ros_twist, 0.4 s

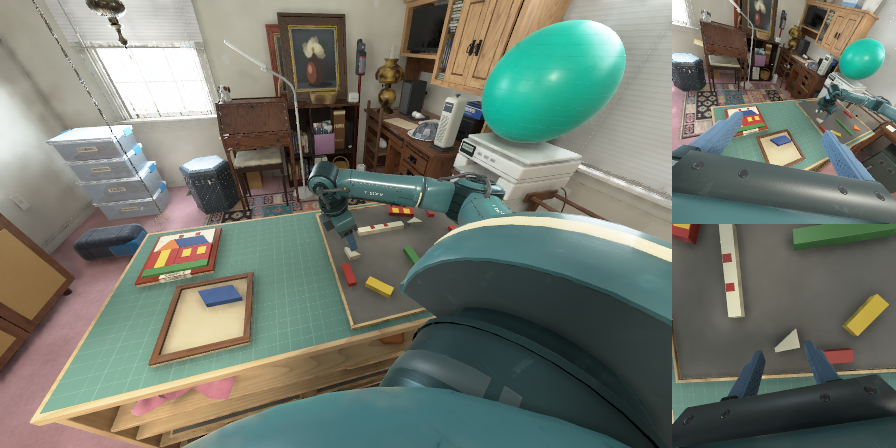R 407 -400 932, -11 -29 -95, -93 36 0, 55. L 466 191 1246, 42 -85 -33, -88 -46 8, 110. Base. Head -43 39. Camera 92 -59 1360, 57 -53 -63, -68 -73 0

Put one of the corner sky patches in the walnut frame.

right_twist: {linear: {x: -0.001, y: -0.005, z: -0.024}, angular: {x: -0.02, y: 0.00, z: -0.03}}
right_gripper: {position: 0.055}
left_twist: {linear: {x: 0.000, y: 0.000, z: 0.000}, angular: {x: 0.00, y: 0.00, z: 0.00}}
left_gripper: {position: 0.110}
cmd_vel: {linear: {x: 0.000, y: 0.000}, angular: {z: 0.000}}
head: {pan: 0.00, tilt: 0.00}
